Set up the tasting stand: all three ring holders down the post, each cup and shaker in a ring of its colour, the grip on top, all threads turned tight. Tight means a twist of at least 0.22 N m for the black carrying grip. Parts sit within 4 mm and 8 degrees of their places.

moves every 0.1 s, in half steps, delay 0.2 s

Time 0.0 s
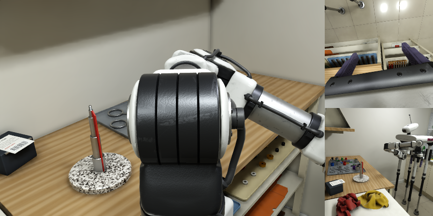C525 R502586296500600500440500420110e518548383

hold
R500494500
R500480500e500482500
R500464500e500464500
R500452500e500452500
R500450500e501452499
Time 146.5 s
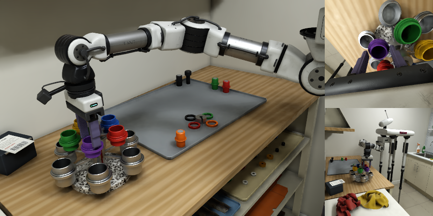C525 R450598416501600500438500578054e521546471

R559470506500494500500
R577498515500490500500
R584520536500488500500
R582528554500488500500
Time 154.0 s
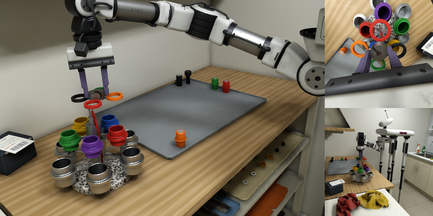C525 R453577436500600500403500476040e528539482

hold
R487500490
R478500483
R478502480
R483504486
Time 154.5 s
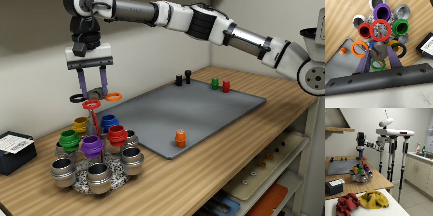C525 R453576436500600500403500476040e528539481

R491508493
R495512496
R498516499
R500518500
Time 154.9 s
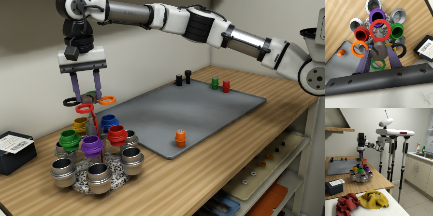C525 R449578432500600500403500476040e525540476

R502520501
R500522500
R500520500
R500518500
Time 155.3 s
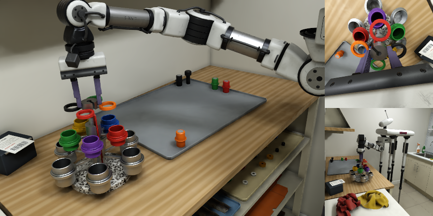C525 R449582432500600500403500476040e525541477

hold
R500504500
hold
hold
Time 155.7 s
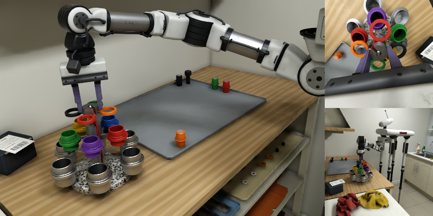C525 R449585432500600500403500476040e525543478

hold
R500508500
R499516502500502500514
R499514502
R499506502
hold
R499502502
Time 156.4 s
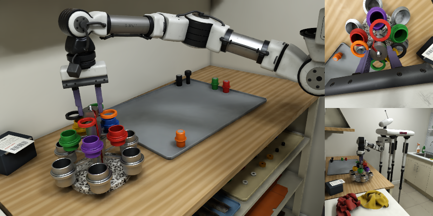C525 R449587432500600500403500476040e525544479

hold
hold
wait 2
R500476500
R503454502
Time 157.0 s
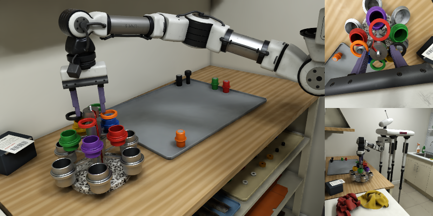C525 R449587433500600500403500476054e525544479

R515448517
R529464538
R545488566500502500500
R557510583500504500500
